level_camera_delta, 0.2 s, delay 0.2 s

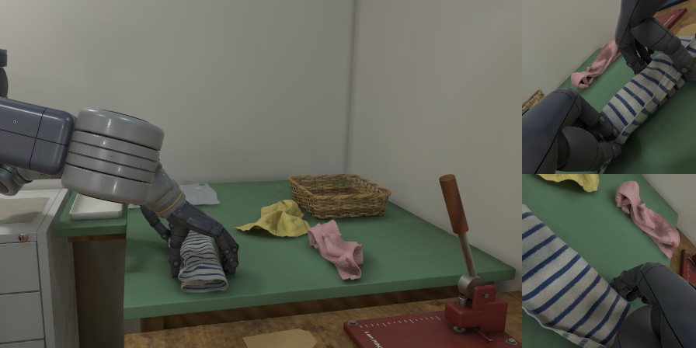R -107 369 863, 0 100 0, 93 0 38, 81, tips 15 0 124, 20 95 127, 4 97 125, -13 99 122, -28 99 105. L -178 358 979, 34 94 -4, -93 34 10, 0, tips 15 -43 125, 22 -52 126, 2 -48 124, -13 -47 122, -28 -49 109. Base. Camera 385, 0 21 98, 100 -2 0

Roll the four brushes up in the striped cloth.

R500500500500500500465t500518500i500484498m500481500r500483500l501484504 L500500500500500500501t505462477i496525488m503508495l500499500
